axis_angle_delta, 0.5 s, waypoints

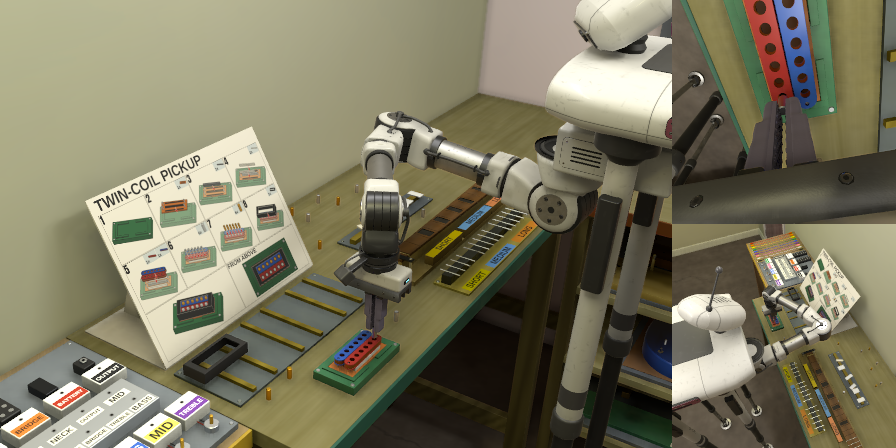R 438 343 73, 0 0 -100, 100 1 0, 6. Base. Camera -175 1440 910, 48 -75 -45, -83 -55 3

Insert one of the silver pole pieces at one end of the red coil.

position: 0.0 0.0 -1.1; rotation: -0.06 0.25 -0.97 0.7; gripper: 0.0
base: 0.0 0.0 0.0
